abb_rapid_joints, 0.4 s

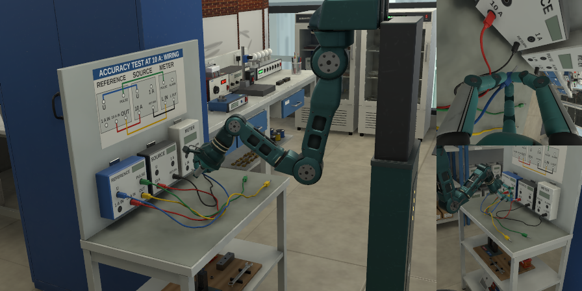R joints -10 4 124 9 -90 85, 524 22 927, 66 -40 -64, -11 -89 44, 11, tips 0 -14 150, 11 6 151, -13 7 151. Torso joints 676. Base. Camera -275 1485 1535, 42 -86 -30, -90 -43 -5
MoveAbsJ [-10.1,4.4,123.5,9.4,-89.7,84.7], vmax, fine, tool0;
g_MoveTo 10.5;
Set_thumb [0.0,-14.1,150.4];
Set_index [10.5,6.1,151.3];
Set_middle [-12.5,7.2,150.6];
Set_torso [675.7];
Set_base [0.0,0.0,0.0];

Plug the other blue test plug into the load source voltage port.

MoveAbsJ [-6.4,8.1,116.1,25.9,-86.6,63.6], vmax, fine, tool0;
g_MoveTo 12.3;
Set_thumb [0.0,10.5,134.9];
Set_index [10.2,6.0,151.2];
Set_middle [18.5,-10.2,125.9];
